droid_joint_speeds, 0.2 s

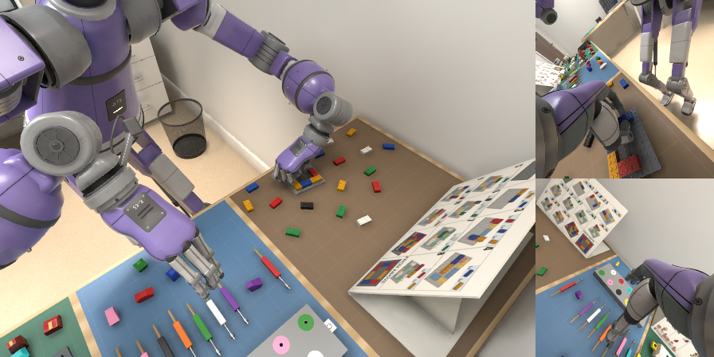R joints 69 62 -34 143 -129 97 -119, 419 -206 225, 0 0 -100, 100 0 0, 96, tips 15 -12 123, 21 106 124, 4 106 125, -13 107 122. L joints 55 44 -40 96 87 -88 -87, 392 178 6, 1 -1 -100, 48 88 0, 4, tips 18 -33 106, 19 -59 108, 6 -44 63, -10 -43 56. Torso joints 404. Base. Camera 658 -331 655, -37 55 -75, 85 52 -4

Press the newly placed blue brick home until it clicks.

[0.00, 0.00, 0.00, 0.00, 0.00, 0.00, 0.00, 0.00, 0.000, 0.000, 0.000, 0.000, 0.000, 0.000, 0.000, 0.000, 0.000, 0.000, 0.000, 0.000, -0.01, -0.01, -0.01, -0.03, -0.01, 0.01, -0.02, 0.96, 0.000, 0.030, 0.010, -0.001, -0.035, 0.015, 0.000, 0.000, 0.000, 0.000, 0.000, 0.000, 0.000, 0.000, 0.000, 0.00]
